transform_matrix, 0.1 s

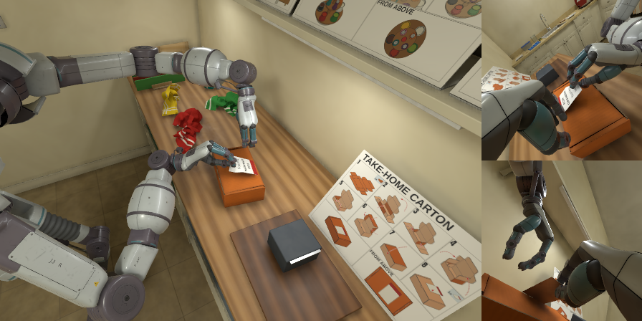R 726 -14 988, 87 -30 -40, 38 -13 92, 0, tips 22 48 153, 29 64 154, 6 65 154. L 805 86 996, 1 -1 -100, -2 100 -1, 23, tips 21 -36 153, 30 -80 155, 6 -80 154. Base. Camera 594 -669 1659, 18 69 -70, 97 -23 2
right matrix: 0.323 0.380 0.867 0.726 0.946 -0.130 -0.295 -0.014 0.000 0.916 -0.402 0.988; gripper: 0.000; thumb: 0.022 0.048 0.153; index: 0.029 0.064 0.154; middle: 0.006 0.065 0.154
left matrix: -1.000 -0.023 0.012 0.805 -0.023 1.000 -0.010 0.086 -0.012 -0.011 -1.000 0.996; gripper: 0.023; thumb: 0.021 -0.036 0.153; index: 0.030 -0.080 0.155; middle: 0.006 -0.080 0.154
base: 0.000 0.000 0.000

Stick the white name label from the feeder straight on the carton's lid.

right matrix: 0.323 0.380 0.867 0.720 0.946 -0.132 -0.295 -0.015 0.002 0.916 -0.402 0.973; thumb: 0.023 0.058 0.150; index: 0.030 0.058 0.151; middle: 0.006 0.061 0.152
left matrix: -1.000 -0.022 0.008 0.806 -0.022 1.000 -0.004 0.085 -0.008 -0.004 -1.000 0.995; gripper: 0.024
